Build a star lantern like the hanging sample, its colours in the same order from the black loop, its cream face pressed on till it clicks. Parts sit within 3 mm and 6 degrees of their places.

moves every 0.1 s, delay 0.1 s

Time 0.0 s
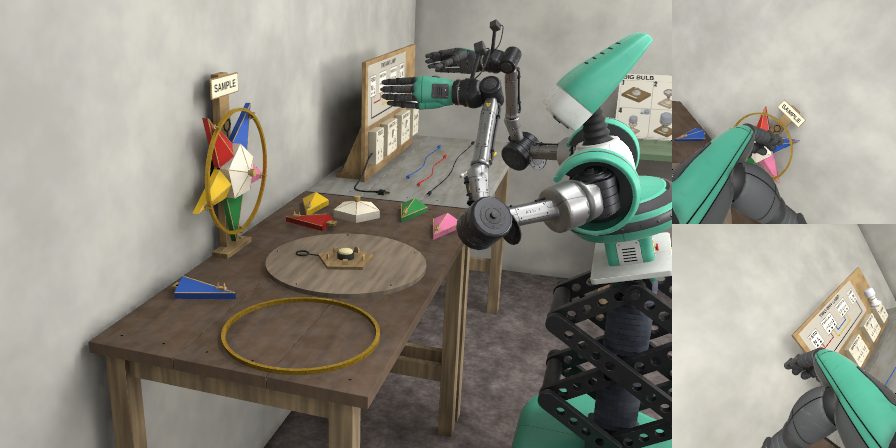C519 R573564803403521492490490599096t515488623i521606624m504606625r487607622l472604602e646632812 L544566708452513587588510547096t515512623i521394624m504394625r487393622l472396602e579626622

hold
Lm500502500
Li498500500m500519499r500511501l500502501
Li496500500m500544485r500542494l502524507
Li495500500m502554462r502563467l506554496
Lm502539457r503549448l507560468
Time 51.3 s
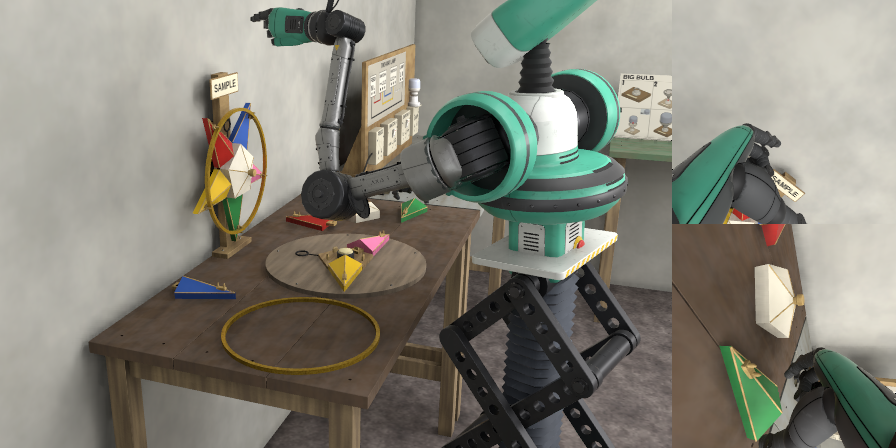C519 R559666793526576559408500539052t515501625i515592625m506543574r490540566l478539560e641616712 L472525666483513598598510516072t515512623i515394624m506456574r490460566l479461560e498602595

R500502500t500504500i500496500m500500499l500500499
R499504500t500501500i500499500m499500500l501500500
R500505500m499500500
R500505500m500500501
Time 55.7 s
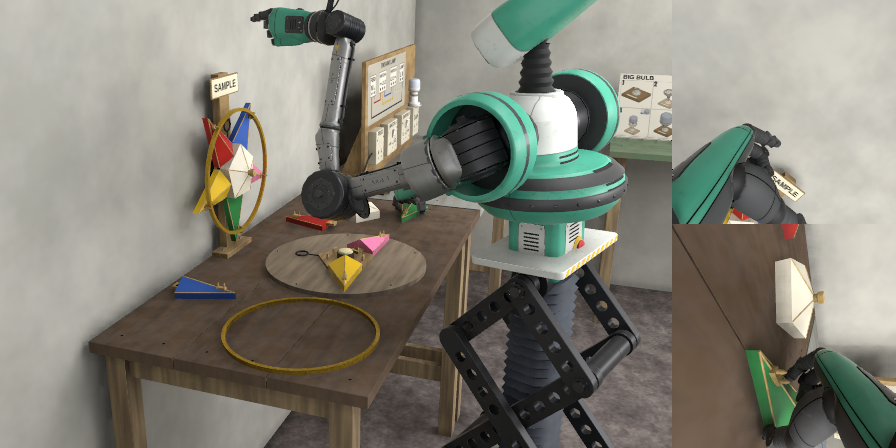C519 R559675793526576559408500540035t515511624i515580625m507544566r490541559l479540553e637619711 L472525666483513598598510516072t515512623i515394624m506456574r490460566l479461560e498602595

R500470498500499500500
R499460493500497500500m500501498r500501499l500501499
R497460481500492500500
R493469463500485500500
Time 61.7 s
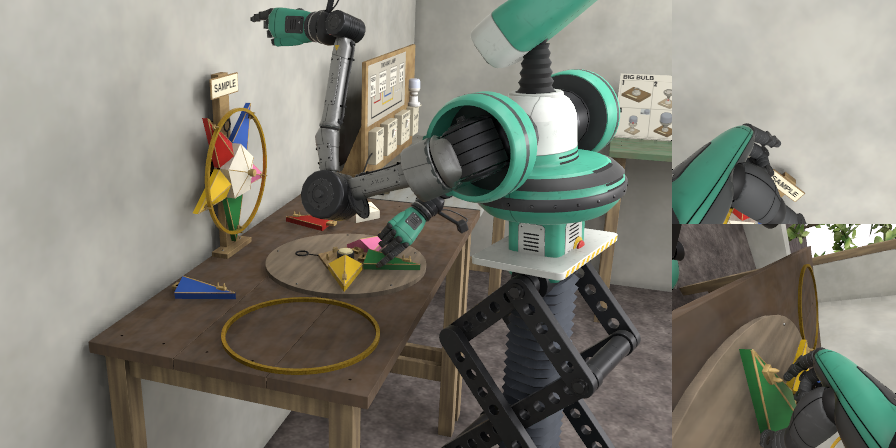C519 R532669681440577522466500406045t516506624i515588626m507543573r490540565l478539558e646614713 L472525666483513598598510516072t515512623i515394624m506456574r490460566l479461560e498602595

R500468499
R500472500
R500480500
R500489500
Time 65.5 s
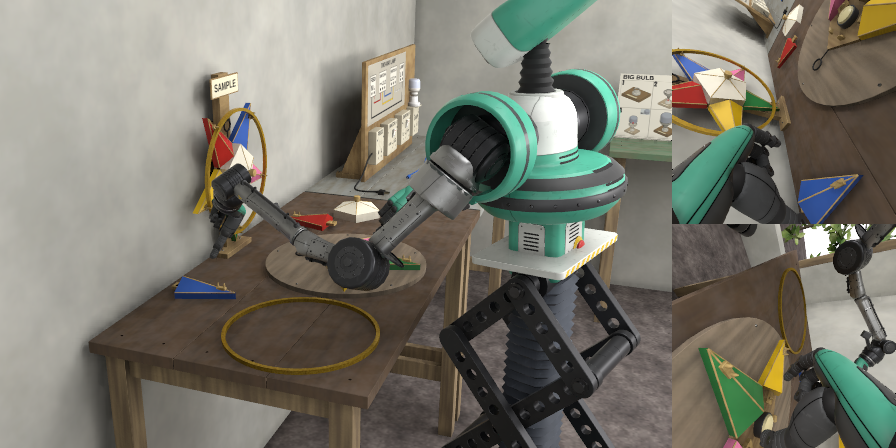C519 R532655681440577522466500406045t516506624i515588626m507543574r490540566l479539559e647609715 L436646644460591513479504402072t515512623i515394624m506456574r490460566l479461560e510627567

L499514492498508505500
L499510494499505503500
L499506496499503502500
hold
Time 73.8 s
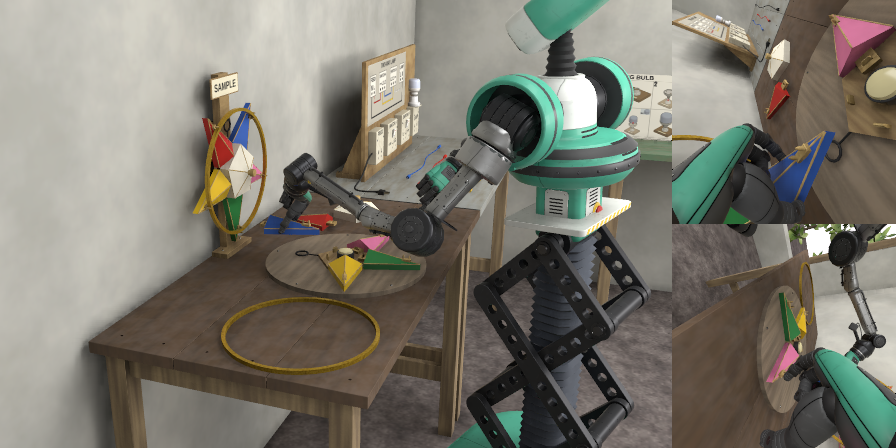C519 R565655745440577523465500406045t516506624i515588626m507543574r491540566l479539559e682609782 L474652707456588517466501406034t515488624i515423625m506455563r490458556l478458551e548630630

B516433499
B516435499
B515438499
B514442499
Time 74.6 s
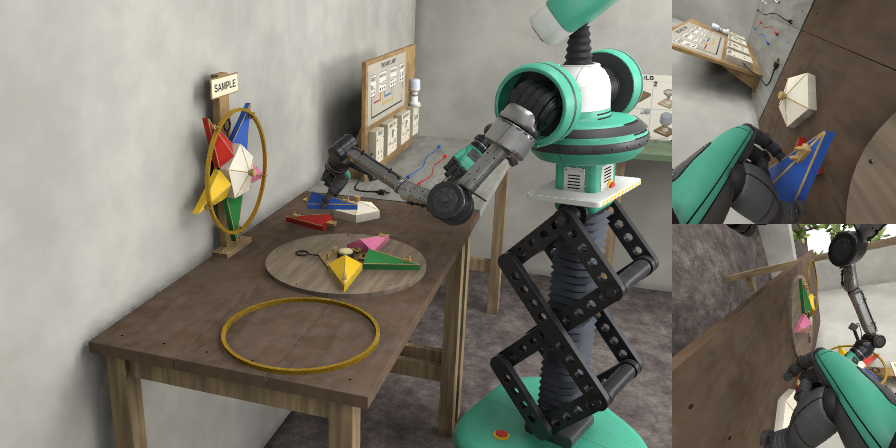C519 R590655793440577523464500407045t516506624i515588626m507543574r490540566l479539559e706609827 L499652754456588517465500406034t515488624i515423625m506455563r490458556l478458551e571630675

R499499498501500500500 B506473500
B505480500
B503488500
B501495500
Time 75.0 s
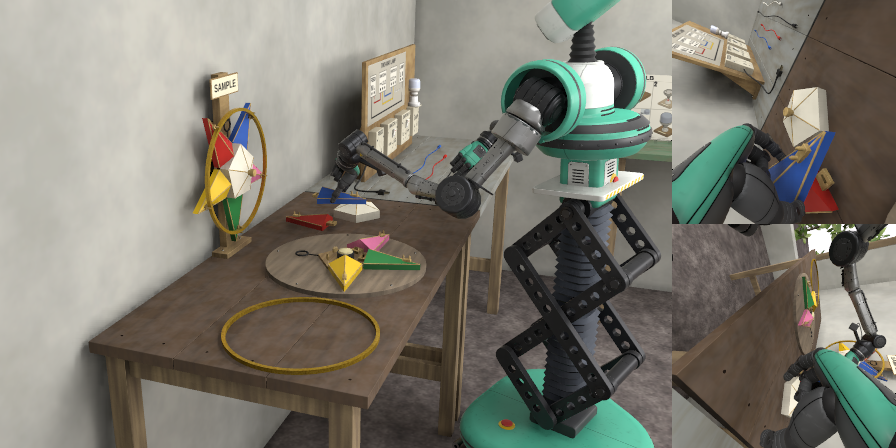C519 R595655802440577523464500407045t516506624i515588626m507543574r491540566l479539559e711609835 L504652764456588517465500406034t515488624i515423625m506455563r490458556l478458551e576630684

hold
hold
Lt502487499r500499500
hold
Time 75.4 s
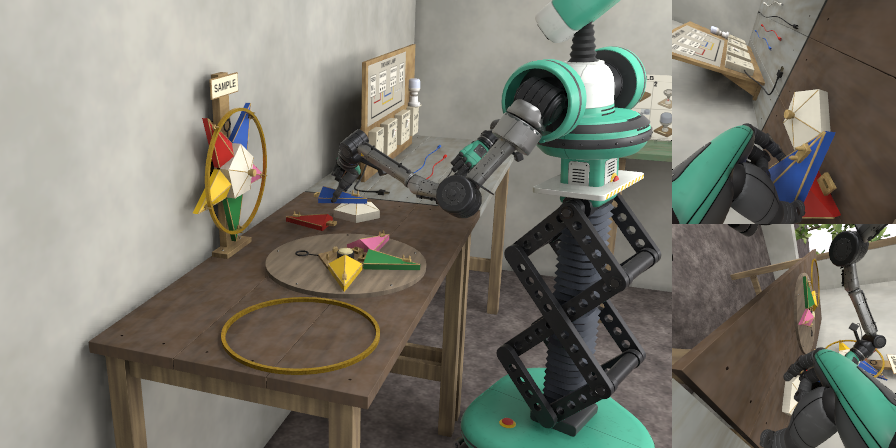C519 R595655802440577523464501407045t516506624i515588626m507543574r490540566l479539559e711609835 L504652764456588517465501406034t515488624i515423625m506455563r490458556l478458551e576630684

hold
hold
hold
L499500497500495500500
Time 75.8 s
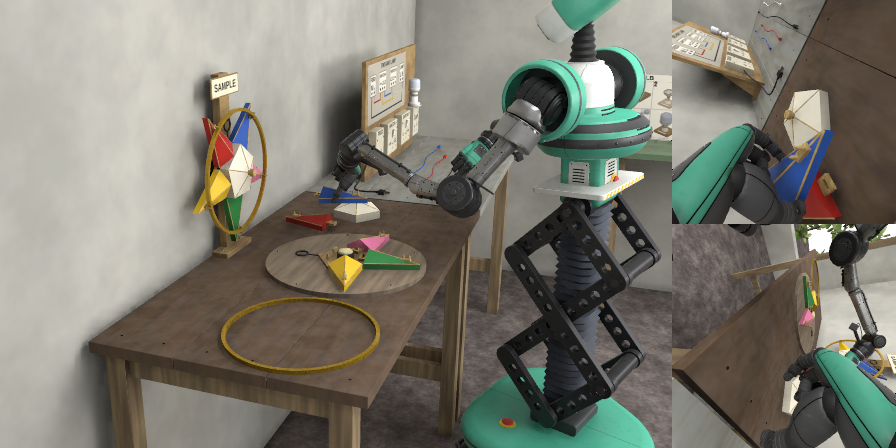C519 R595655803440577523464501407045t516506624i515588626m507543574r490540566l479539559e711609835 L504652764456588517465500406034t516488625i515423625m506455563r490457556l478458551e576630684

L499499494500490500500
L499499490500485500500
L498500487500481500500
L497500485500477500500t500487499
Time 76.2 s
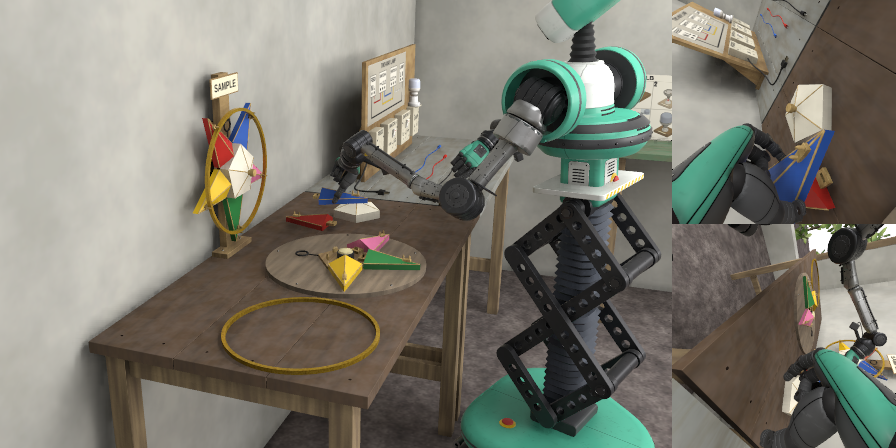C519 R595655802440577523464501407045t516506624i515588626m507543574r490540566l479539559e711609835 L503652762454588511478501402034t516488625i515423625m506455563r490457556l478458551e578632682

L496499484500475501500
L496499484500474501500
L496500484500474500500e514509507
L495500484499474500500
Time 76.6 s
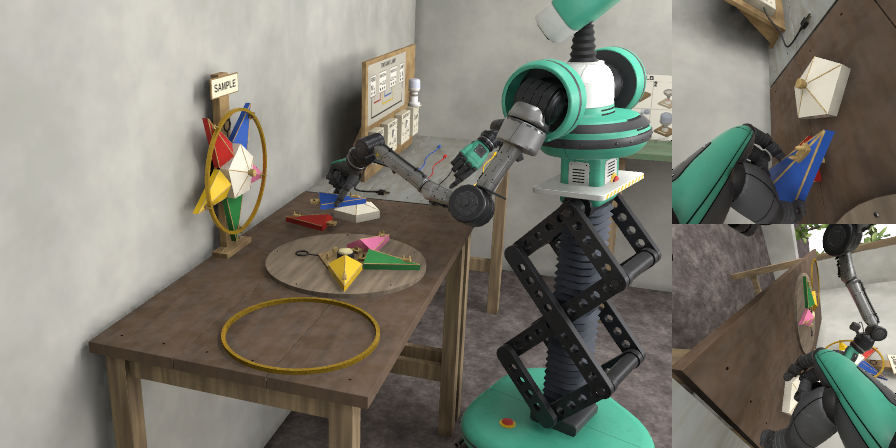C519 R595655802440577523464501407045t516506624i515588626m507543574r491540566l479539559e711609835 L501652753454588492519501402034t516488625i515423625m506455563r490457556l478458551e586636681

L495500484499475500500
L495500484499475501500
L495499484499474501500
L495499484499474500500
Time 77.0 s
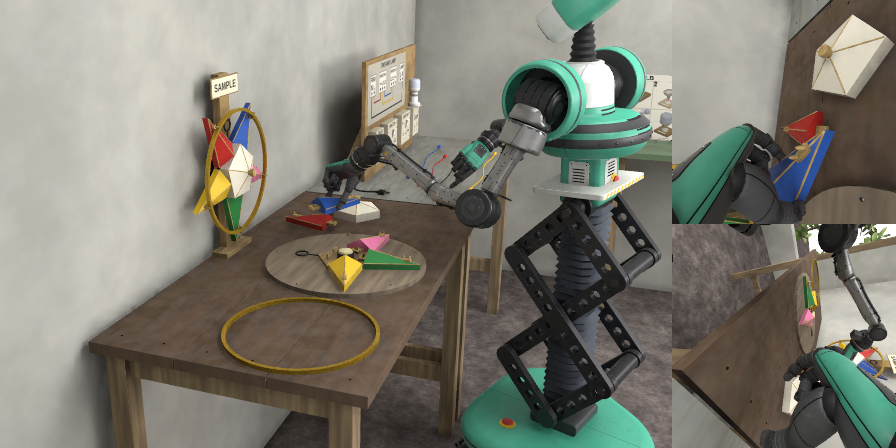C519 R595655802440577523464501407045t516506624i515588626m507543574r490540566l479539559e711609835 L499652746459588477550501413034t516488625i515423625m506455563r490457556l478458551e589638684

L495500484500474500500
L495500483499474500500
L495500483499474500500
L495499483499474500500
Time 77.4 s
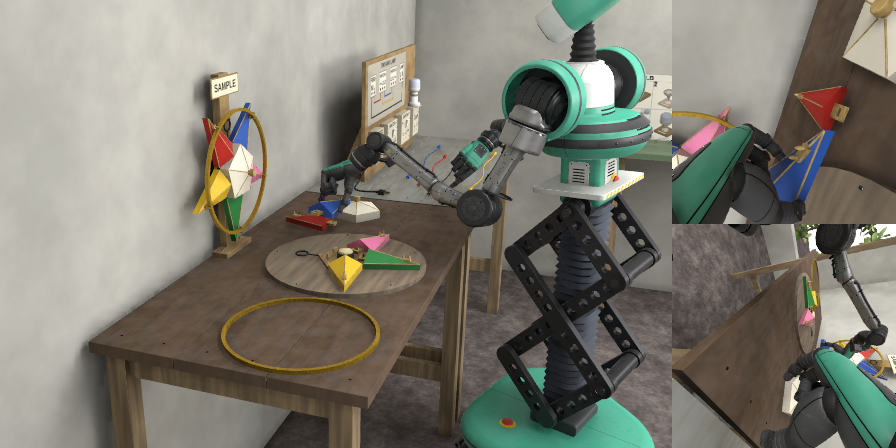C519 R595655802440577523464501407045t516506624i515588626m507543574r491540566l479539559e711609835 L497652739471588463579501439034t516488625i515423625m506455563r490457556l478458551e590639691

L494500483499474500500
L494500483499474500500t499488499
L494500483499474500500e489493513
L494500483499475500500e486492511
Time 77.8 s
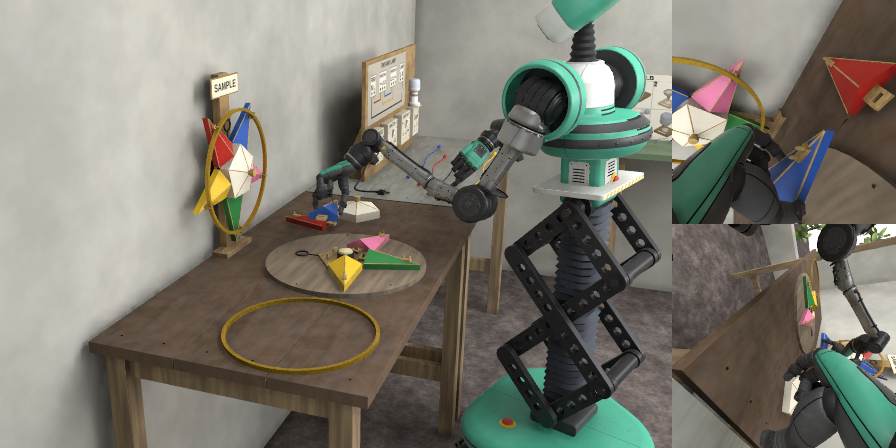C519 R595655802440577523464501407045t516506624i515588626m507543574r490540566l479539559e711609835 L495652731487588455597501474034t515488625i515423625m506455563r490457556l478458551e588638698

L494500482499475500500
L494501481500474500500
L494501482500474500500
L494503482500475499500
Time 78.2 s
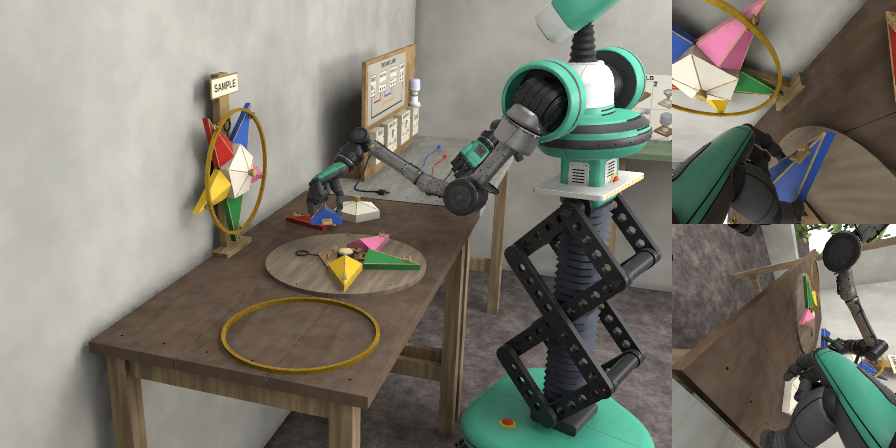C519 R595655802440577523464501407045t516506624i515588626m507543574r490540566l479539559e711609835 L493653723505588454599501512034t514488625i515423625m506455563r490457556l478458551e583634703

L495504482500476500500
L495507484499479500500
L496510487499483500500
L498515493500490500500
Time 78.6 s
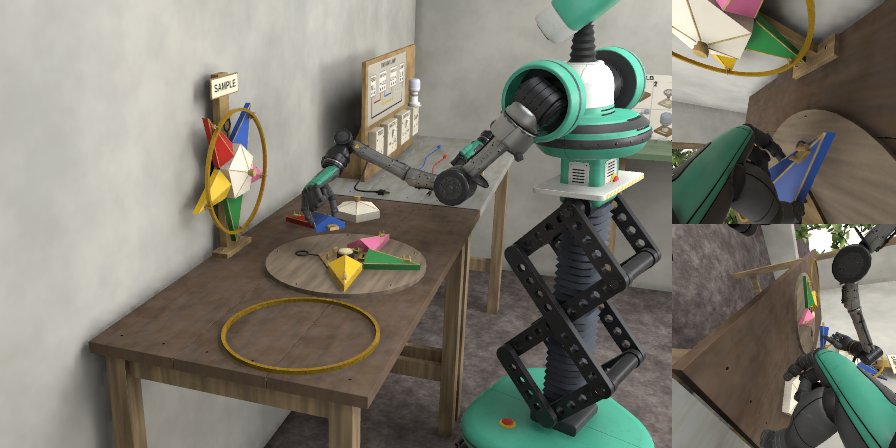C519 R595655802440577523464501407045t516506624i515588626m507543574r491540566l479539559e711609835 L491655716521588458589500546034t514488625i515423625m506455563r490457556l478458551e577629708

L500517498
L500511500
L500504500t502488499
hold
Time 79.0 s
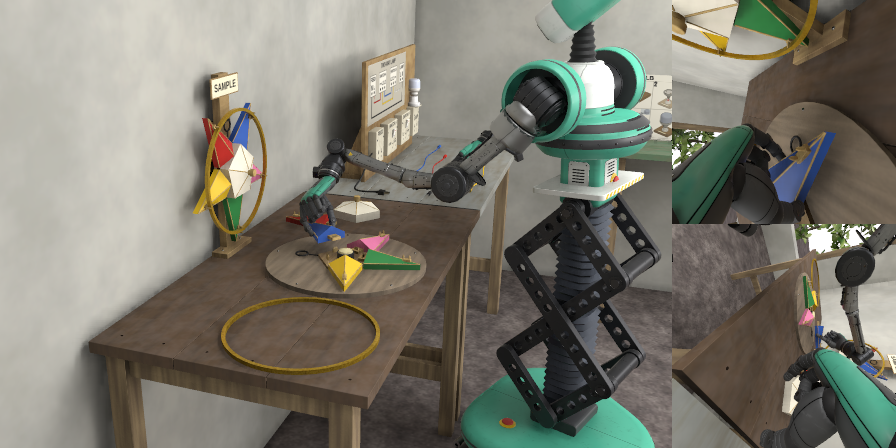C519 R595655802440577523464501407045t516506624i515588626m507543574r490540566l479539559e711609835 L491661714525588460584500554034t514488624i515423625m506455563r490457556l478458551e576628709

hold
L500501500
L500503501
L501504501500499500500
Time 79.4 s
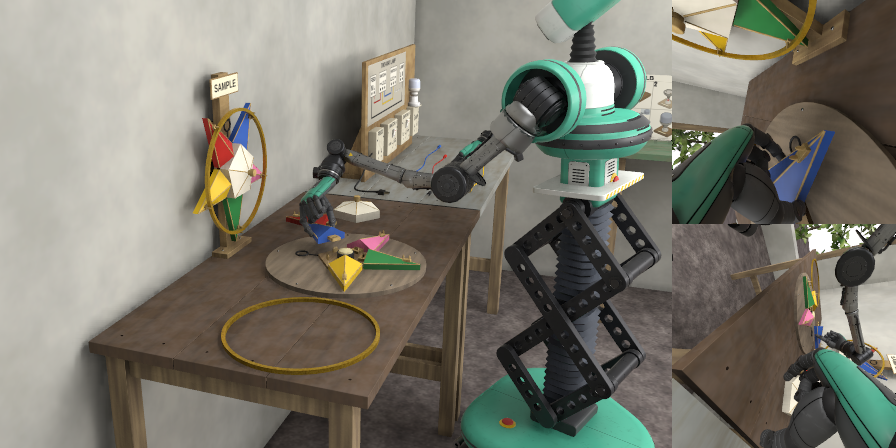C519 R595655802440577523464501407045t516506624i515588626m507543574r490540566l479539559e711609835 L491661714525588460584500554034t516488625i515423625m506455563r490457556l478458551e576628708

L501504502
L500504502501499500500
L500505501
L500505501
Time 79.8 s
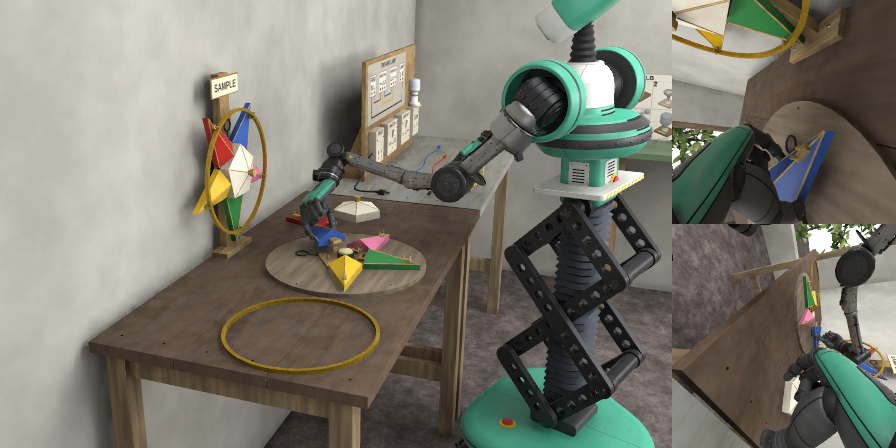C519 R595655802440577523464501407045t516506624i515588626m507543574r490540566l479539559e711609835 L491663715526588461584500555034t516488625i515423625m506455563r490457556l478458551e576627709

L500505501
L500505500
L500505500
L501505500t500487499
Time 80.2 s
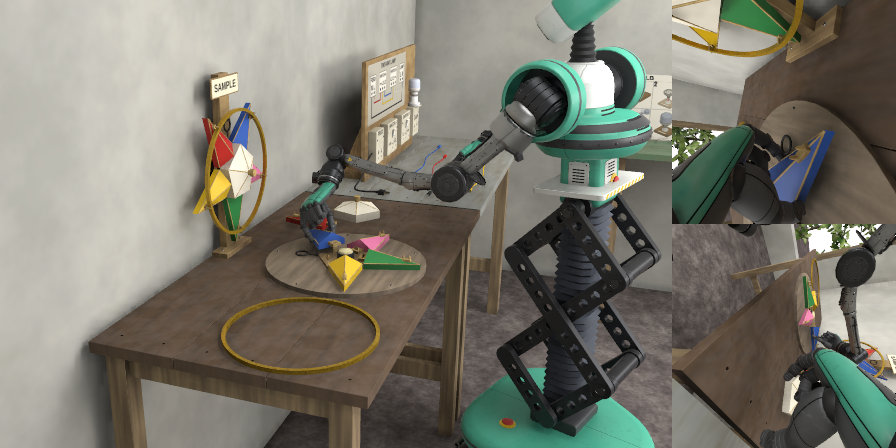C519 R595655802440577523464501407045t516506624i515588626m507543574r490540566l479539559e711609835 L491666715526589461584500555034t516488625i515423625m506455563r490457556l478458551e576627709

L500505500
L500505500
L500505500
L500505500
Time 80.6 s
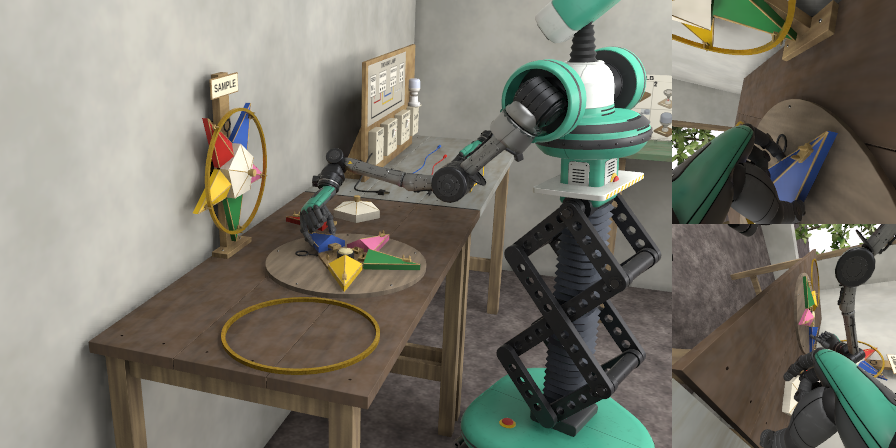C519 R595655802440577523464501407045t516506624i515588626m507543574r491540566l479539559e711609835 L491668715526589461584500555034t515488625i515423625m506455563r490457556l478458551e576628709

L500505500
L500504500
hold
hold
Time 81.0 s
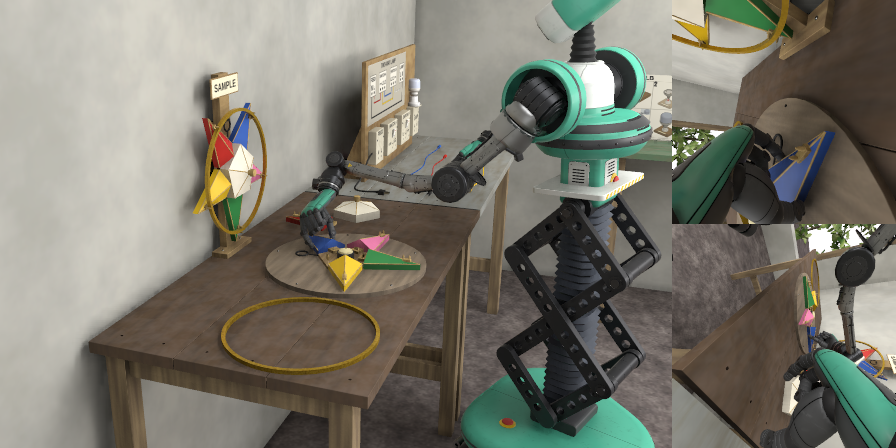C519 R595655802440577523464501407045t516506624i515588626m507543574r491540566l479539559e711609835 L491670715526589461584500555034t515488625i515423625m506455563r490457556l478458551e576628709

L500500500t501491499i501509499
L500499500t500497500i500503500
Lt500501500i500499500
L500498500t500501500i500499500
Lt500502500i500498500
L500498500t500502500i500498500
Lt500505500i500494500m500500502r500501501l500501501
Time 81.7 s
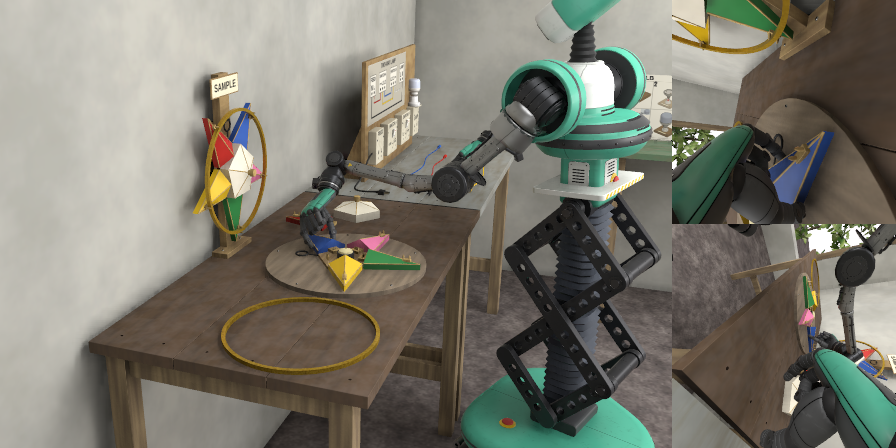C519 R595655802440577523464501407045t516506624i515588626m507543574r490540566l479539559e711609835 L491670715526589461584500555037t515490625i515420625m506455563r490457556l478458551e576628709

Lt500503500m500501506r500502504l500501504
Lt500501500m500500506r500501503l500501503
Lm500500506r500501506l501501505
L501497499t500502500i500496500m500500505r500501505l501501504
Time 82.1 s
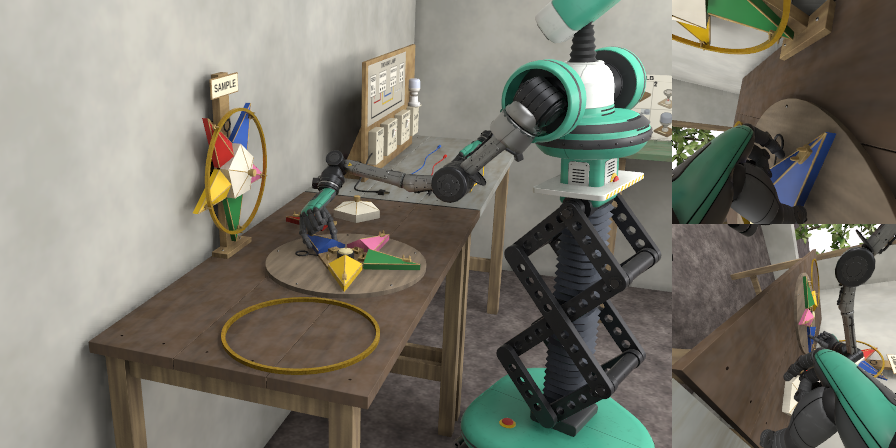C519 R595655802440577523464501407045t516506624i515588626m507543574r491540566l479539559e711609835 L491669715526589461584500555043t515494625i515415625m506456568r490459559l478460554e576628709

L501488500t500506500i500493500m500501504r500501505l501501504
L500478501r500500502
L500470505500506500500m500500501r500500502
L500467511499513499500m500500501r500500501
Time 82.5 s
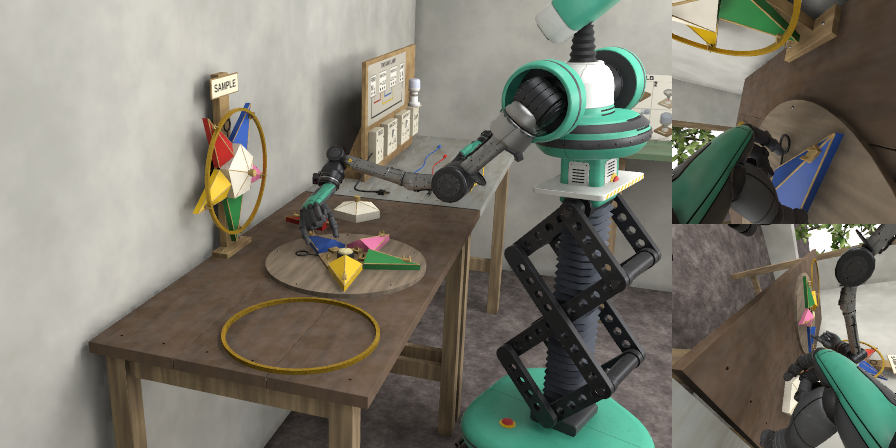C519 R595655802440577523464501407045t516506624i515588626m507543574r490540566l479539559e711609835 L491663715525589461584500554051t514499625i515408625m506457574r490460565l479461559e576628709

L500475516498520499500
L500485519498524499500
L500494519498525499500
L500497519498526499500
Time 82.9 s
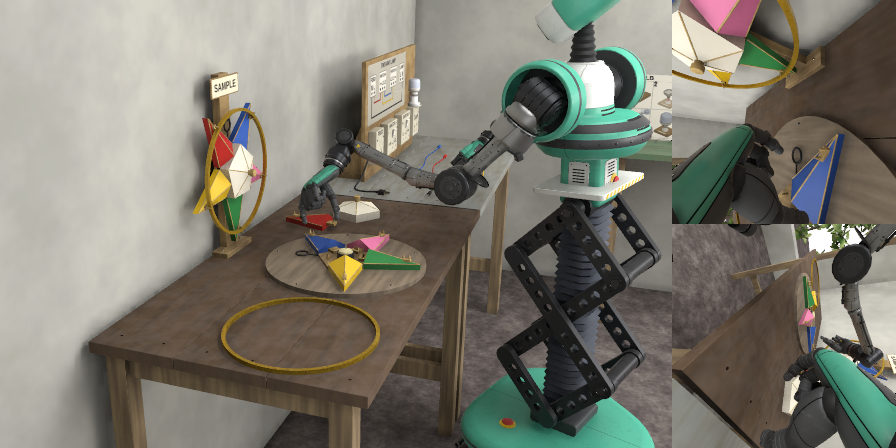C519 R595655802440577523464501407045t516506624i515588626m507543574r490540566l479539559e711609835 L491654721515588454595500530052t514499625i515408625m506457574r490460566l479461559e578630708

L500499519498526500500
L500500519498525500500
L500500519498525500500
L500500519498526500500
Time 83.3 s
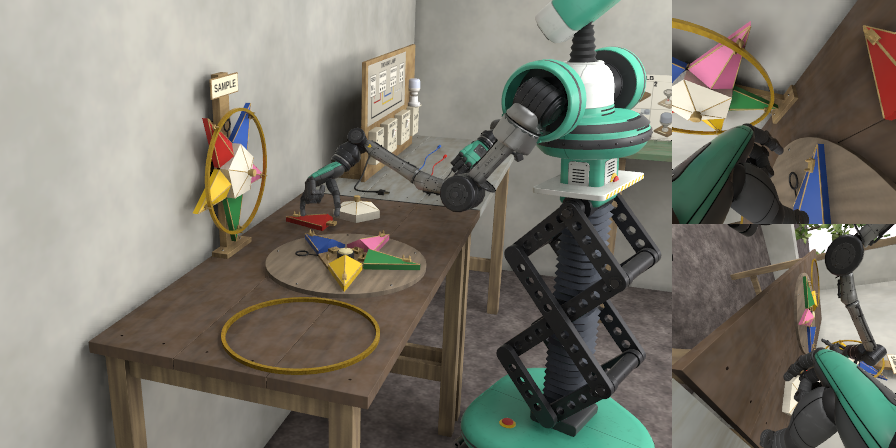C519 R595655802440577523464501407045t516506624i515588626m507543574r491540566l479539559e711609835 L490653731494585448599499488052t514499625i515408625m506457574r490460566l479461559e583634703

L500500519498526501500
L501500518499525501500
L500500518499525501500
L500500518499526501500e499501482
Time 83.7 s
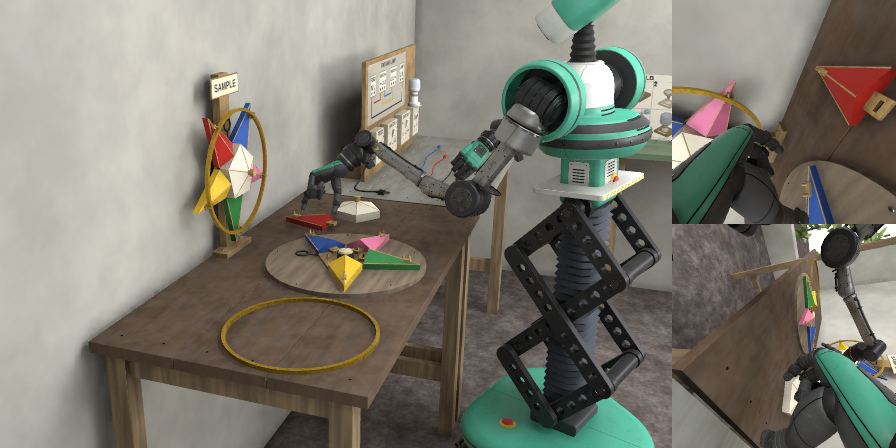C519 R595655802440577523464501407045t516506624i515588626m507543574r490540566l479539559e711609835 L490653738476584451590500455052t514499625i515408625m506457574r490460566l479461559e585636698

L500501517499526501500e498499481
L500500517499525501500
L500500517499525502500
L499500517500526502500
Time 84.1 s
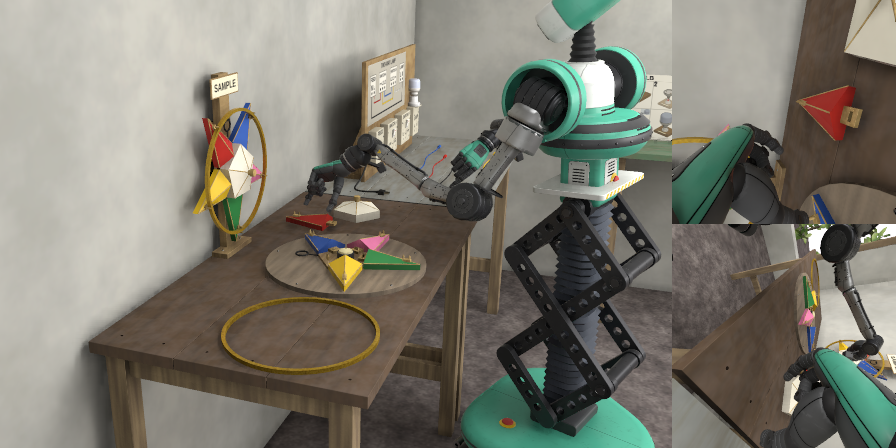C519 R595655802440577523464501407045t516506624i515588626m507543574r491540566l479539559e711609835 L489653747455582463563499422052t514499625i515408625m506457574r490460566l479461559e583636689

L499500517500526501500
L499501516500525501500
L498501516500525502500
L498501516500526502500
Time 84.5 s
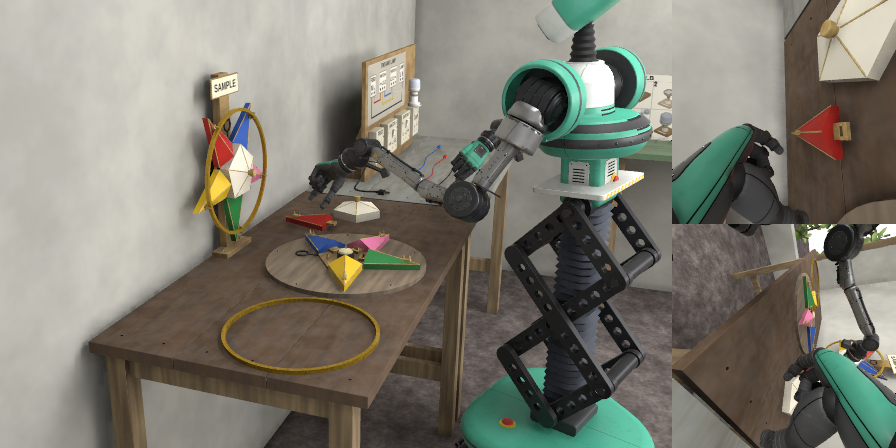C519 R595655802440577523464501407045t516506624i515588626m507543574r490540566l479539559e711609835 L489653754444580480533500406052t514499625i515408625m506457574r490460566l479461559e581634685

L498501516500526501500
L498503516500526501500
L498505516501526502500
L497507515501525502500
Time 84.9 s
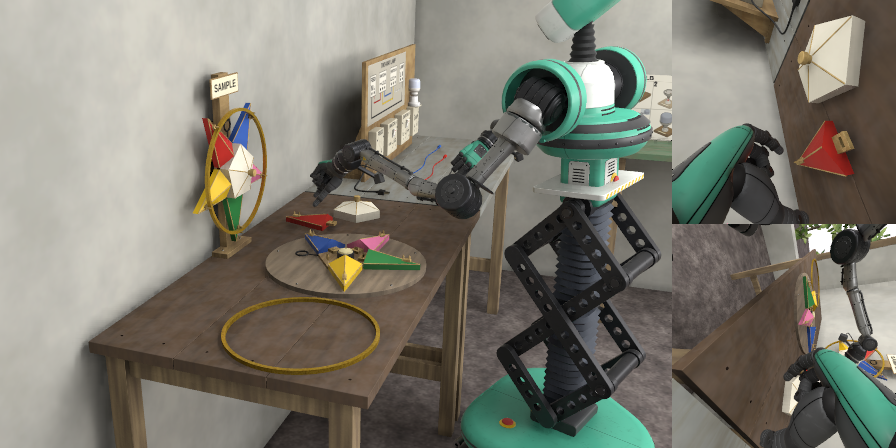C519 R595655802440577523464501407045t516506624i515588626m507543574r490540566l479539559e711609835 L488654763438578502495499400052t514499625i515408625m506457574r490460566l479461559e574628681

L497512513501521501500
L498517510501516500500
L499521506501509500500
L500520502
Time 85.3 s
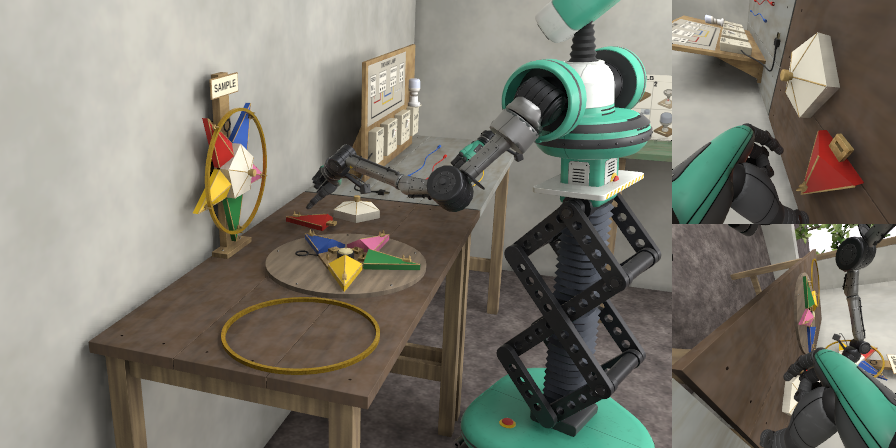C519 R595655802440577523464501407045t516506624i515588626m507543574r490540566l479539559e711609835 L487659769440577522465500406052t514499625i515408625m506457574r490460566l479461559e570625684

L501513500500501500500
L500504499
hold
hold
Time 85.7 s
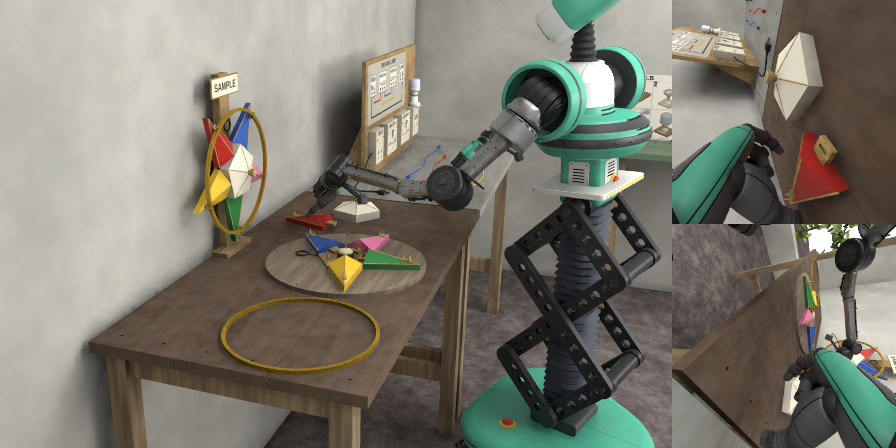C519 R595655802440577523464501407045t516506624i515588626m507543574r490540566l479539559e711609835 L487665770440576525462500408052t514499625i515408625m506457574r490460566l479461559e570625686

Lt500498500i500502500
L500502499i500504500
L501504499t501493501i501508501m500500497r500500498l500500498
L501505499t501500500i500501500m500499500r500499500l500500501
L501505499t500501500i500497500m500500501r500500501l500500501
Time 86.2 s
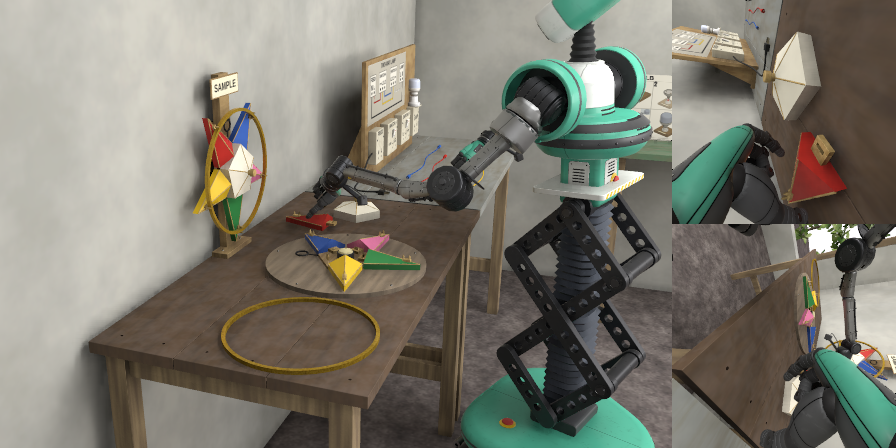C519 R595655802440577523464501407045t516506624i515588626m507543574r490540566l479539559e711609835 L487666770440576525462500408045t515495625i515414626m506457573r490460565l479461558e571626686

L501505499r500500501
L502505499
L501505500
L501505500
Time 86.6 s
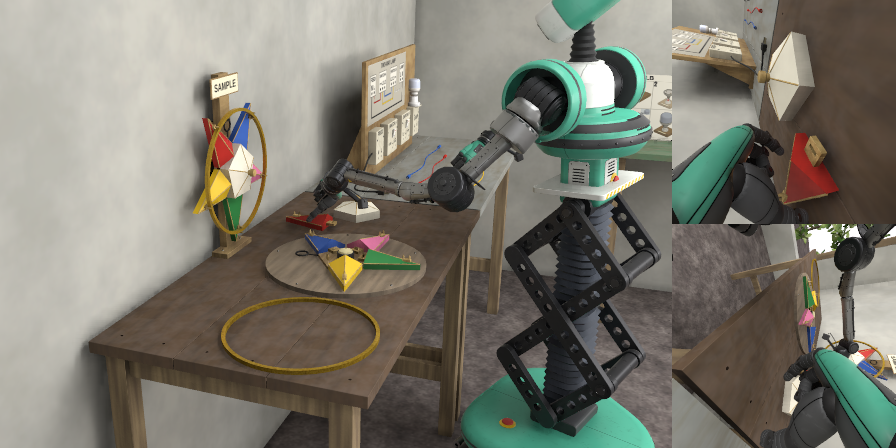C519 R595655802440577523464501407045t516506624i515588626m507543574r491540566l479539559e711609835 L488668769440576524462500408049t515497625i515409626m506457574r490460566l478461560e571626686

L501505500
L501505500
L500505500
L500505500
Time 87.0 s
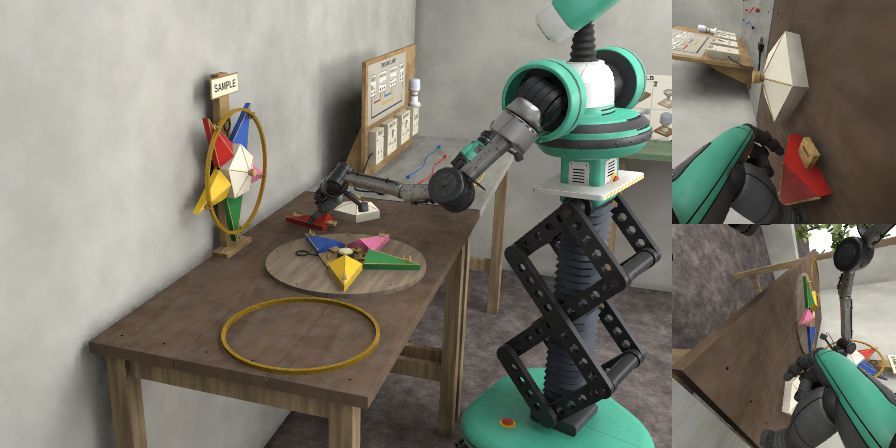C519 R595655802440577523464501407045t516506624i515588626m507543574r491540566l479539559e711609835 L488671769440576525462500408049t515497625i515409626m506457574r490460566l478461560e572627686

L500505500
L500505500
hold
hold
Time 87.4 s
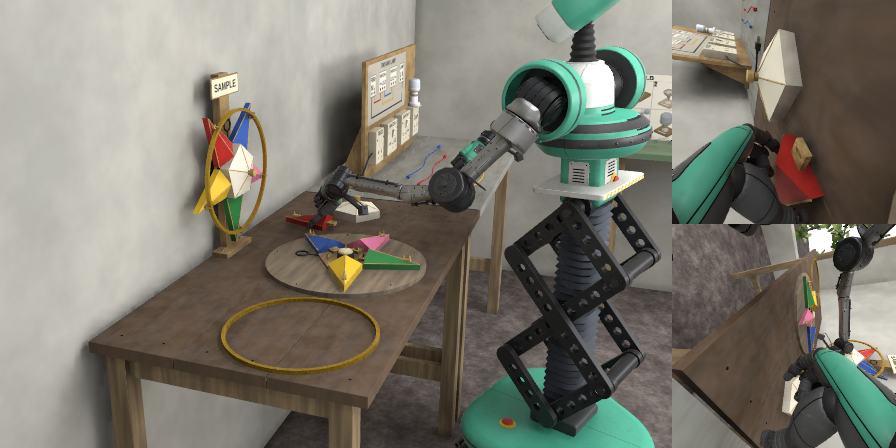C519 R595655802440577523464501407045t516506624i515588626m507543574r490540566l479539559e711609835 L488673769440576525462500408049t515497625i515409626m506457574r490460566l478461560e572627687

hold
Lt500497500i500504500
hold
Li500504500
Lt500498500i500504500
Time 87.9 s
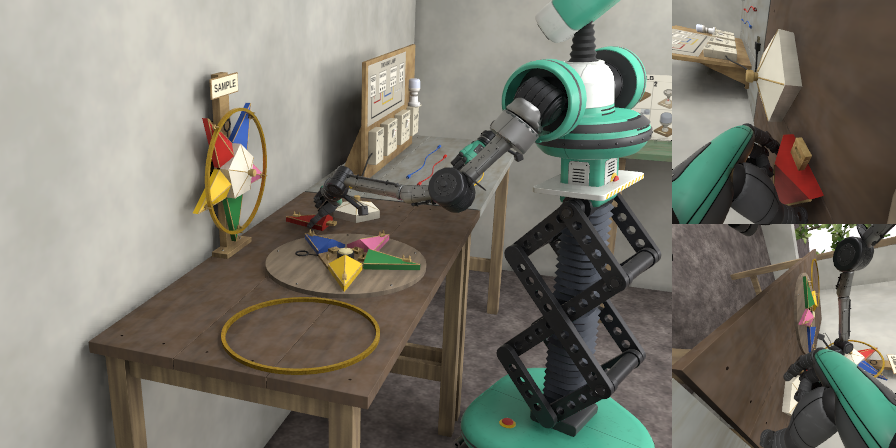C519 R595655802440577523464501407045t516506624i515588626m507543574r491540566l479539559e711609835 L488673769440576525462500408045t515495625i515413626m506457574r490460566l478461560e572627687

Lt500498500i500504500
Lt500498500i500504500
Lt500498500i500504500
Lt500498500i500504500
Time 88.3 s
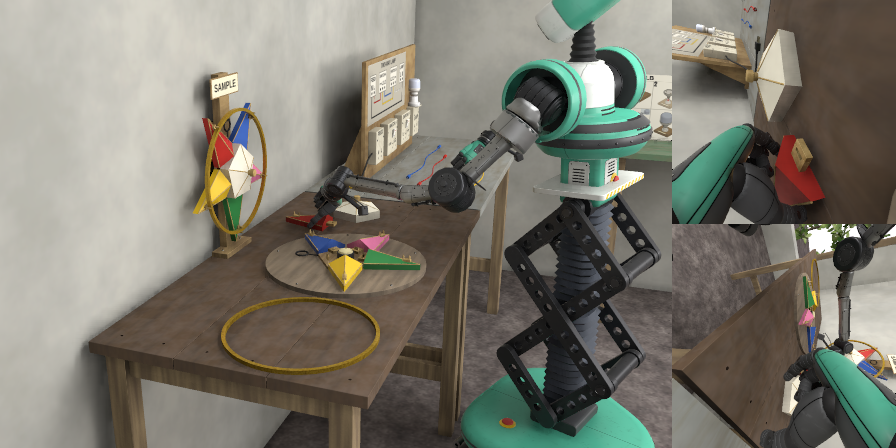C519 R595655802440577523464501407045t516506624i515588626m507543574r490540566l479539559e711609835 L488673769440576525462500408041t515493625i515418626m506457574r490460566l478461560e572627687

Lt500498500i500505500
Lt500499500i500503500m500500499
Lt501494500i501506499m500500497r500500498l500500498
Lt501489500i501510499r500500497l501500497
Lm500500497r500500497
Lt500488499i500511499m500500497r500500497l501499497
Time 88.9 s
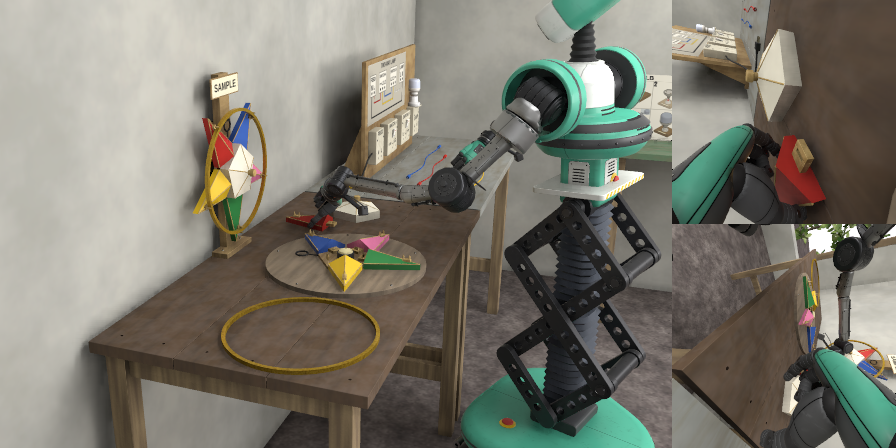C519 R595655802440577523464501407045t516506624i515588626m507543574r490540566l479539559e711609835 L488673769440576524462500408038t515491625i515421625m506457572r490460564l479461557e572627687

Li501511499m500500497r500500497
Lm500500497r500500497l500500498
Lm500500497r500500497l500500498
L501494499
L503485499i501512498m500500497r500499497l500499498
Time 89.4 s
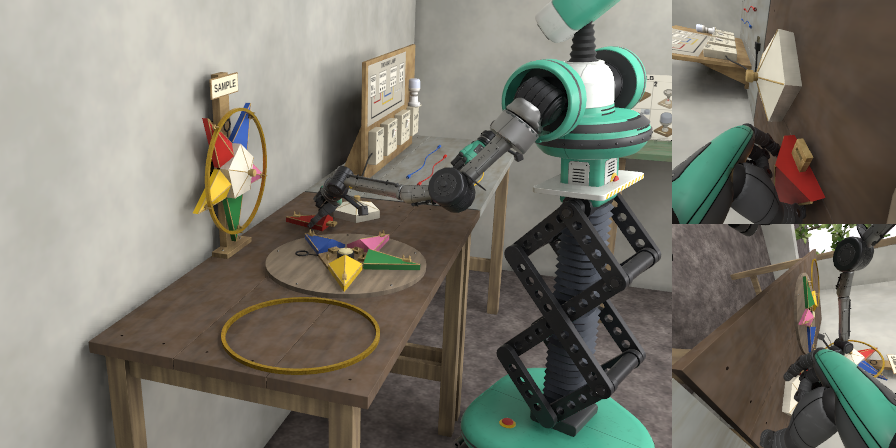C519 R595655802440577523464501407045t516506624i515588626m507543574r490540566l479539559e711609835 L488673769440576525462500408037t515490624i515421625m506456567r490460560l479460554e572627687

L504473496500499500500
L504463492500498500500
L503462481500496500500m500499498r500499499l500499499e502498479
L502470467500493500500
